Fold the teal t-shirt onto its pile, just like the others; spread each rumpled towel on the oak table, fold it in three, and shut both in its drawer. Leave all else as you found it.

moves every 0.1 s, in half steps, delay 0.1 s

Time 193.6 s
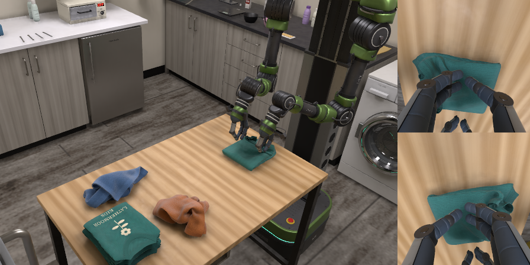C534 R553740604508599493574499567003t500489646i512510646m488510647e594712695 L577740582493599507434501425003t500511645i512491647m488491646e668712622

R503528498 L501526502
R510526506 L507524508
R514524513 L512522514
R520520519 L520518519
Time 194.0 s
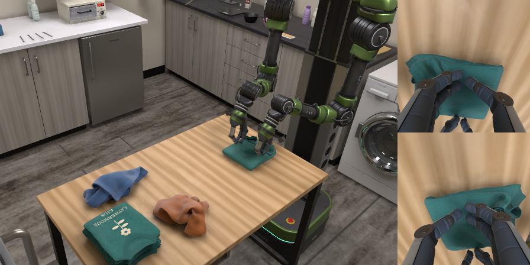C534 R553744603508599493574499567003t500489646i512510646m488510647e594712695 L577744582493599507434500425003t500511645i512491647m488491646e669712623

R522516522 L522514522
R526510525 L523510524
R528508525 L526508525
R528504525 L527504526
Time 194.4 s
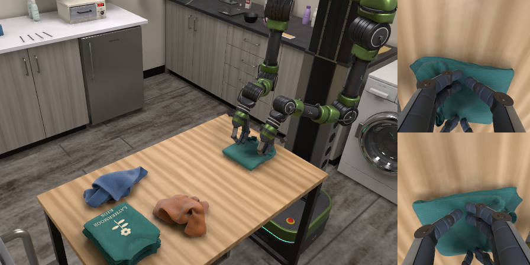C534 R556747607507599493574499567003t500489646i512510646m488510647e596712699 L580747586492599507434500425003t500511645i512491647m488491646e673712624

R529502527 L527502526
R528500528 L525502527
R527498526 L524500526
R527500526 L524500526
